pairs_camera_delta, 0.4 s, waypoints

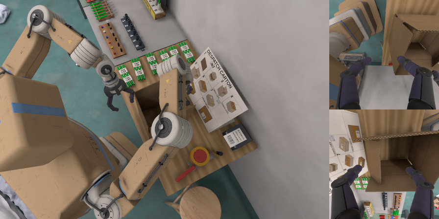R 57 -60 878, -2 26 96, -93 34 -11, 104, tips 0 -60 146, 0 60 147. L -186 -23 855, 14 58 80, 84 -50 21, 60, tips 0 39 146, 0 -38 147. Base. Camera 1133, 4 -35 -94

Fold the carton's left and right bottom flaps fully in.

R: position x=+0 y=+0 z=-1 rotation rx=+0.1 ry=+0.0 rz=+0.0 grip=+1 thumb thumb_x=+0 thumb_y=+0 thumb_z=+0 index index_x=+0 index_y=+0 index_z=+0 | L: position x=+0 y=+1 z=+0 grip=+1 thumb thumb_x=+0 thumb_y=+0 thumb_z=+0 index index_x=+0 index_y=+0 index_z=-1 | base forward=-3 left=-27 turn_left=+5.6
